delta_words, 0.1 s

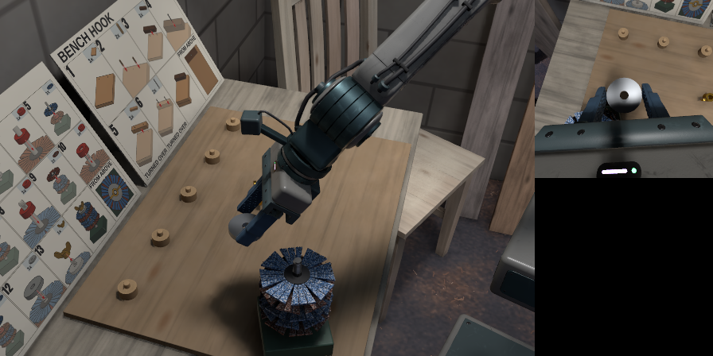R -25 589 599, -55 83 0, -1 -1 100, 51. Base. Camera 767, 0 65 76, 100 -1 0

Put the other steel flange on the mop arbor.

R right 35 up 20 near 33 tipaway 0 close 10 B500500500
